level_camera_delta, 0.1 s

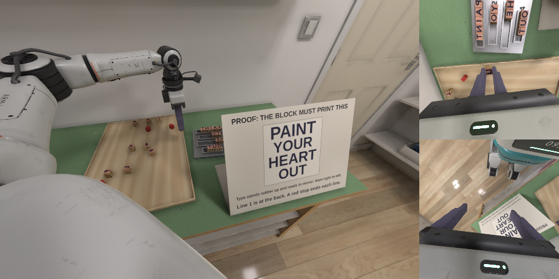R 273 86 62, 0 100 0, -83 0 56, 128. L -124 372 494, 0 100 1, 30 0 -95, 19. Base. Head 34 43. Camera 464, 0 68 74, 100 0 0

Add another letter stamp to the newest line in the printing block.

R500500500 L500500500500500500481 B500500499 E499500
